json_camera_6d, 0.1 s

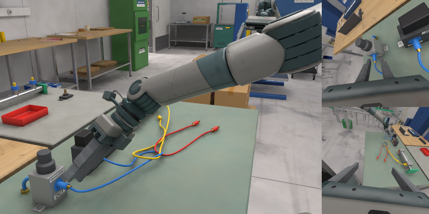R 402 -272 1257, -41 80 -44, -86 -19 47, 128. L -208 165 695, -67 75 2, 29 23 93, 34. Camera 1310, 0 -94 -33
{"right": {"position": [0.402, -0.272, 1.257], "rotation": [-0.285, -0.575, -0.767, -0.865, -0.191, 0.465], "gripper": 0.128}, "left": {"position": [-0.208, 0.165, 0.695], "rotation": [-0.687, -0.623, 0.374, 0.292, 0.235, 0.927], "gripper": 0.034}}

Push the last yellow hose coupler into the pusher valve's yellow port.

{"right": {"position": [0.402, -0.272, 1.258], "rotation": [-0.287, -0.575, -0.766, -0.863, -0.191, 0.467], "gripper": 0.128}, "left": {"position": [-0.169, 0.124, 0.725], "rotation": [-0.663, -0.629, 0.407, 0.362, 0.208, 0.909], "gripper": 0.034}}
